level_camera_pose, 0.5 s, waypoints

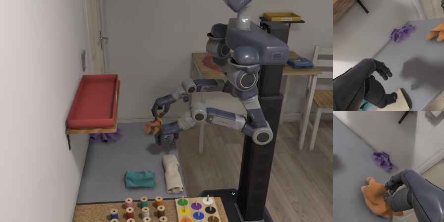R -40 873 1686, -28 96 -4, -94 -29 -16, 0, tips 17 45 121, 24 59 125, 5 57 125, -10 43 56, -22 42 51. L 1 864 1398, -17 98 3, 97 18 -17, 40, tips 15 -20 124, 24 -74 125, 6 -74 125, -10 -40 66, -22 -39 60. Base. Camera 942, 0 44 90, 100 0 0
R490718672472596496406471484000t500500500i500500500m500500500r500500500l500500500 L500716600483598503597518483040t500500500i500500500m500500500r500500500l500500500 B500500500

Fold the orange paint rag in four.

R497723672463593494408463485000t501514494i497490496m500491495 Lt501500500r500500499
